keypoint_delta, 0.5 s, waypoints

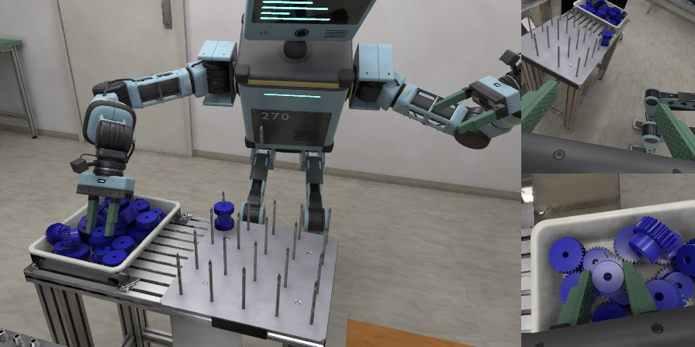R -343 489 688, -9 85 -52, -99 0 17, 33. L 434 247 812, -87 50 1, -3 -8 100, 110. Base. Camera 555, 1 44 90, 100 -3 0

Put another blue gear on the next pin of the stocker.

R548439514468500506533500495 L500500500
